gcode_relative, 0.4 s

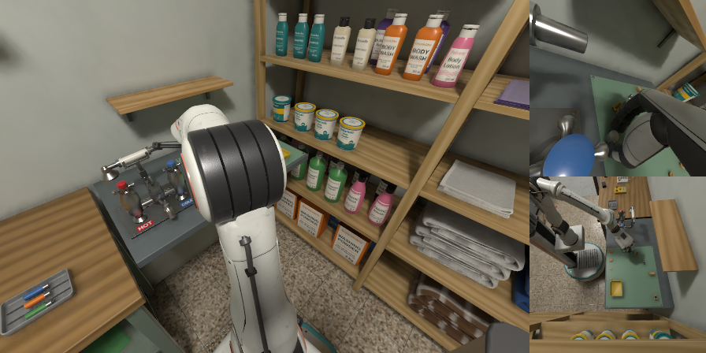R 609 -287 895, 0 0 -100, 70 -72 0, 31, tips 21 40 176, 33 93 178, 9 92 177, -14 57 89, -31 57 80. Base. Head -51 39. Camera -4 89 1429, 49 -60 -63, -78 -63 0

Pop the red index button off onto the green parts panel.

G91 G1 X0.7 Y9.1 Z72.3 A0.0 B0.0 C0.0 S30.8
M100 (ring) 0.1 -0.1 2.9
M100 (little) 0.2 0.1 2.7
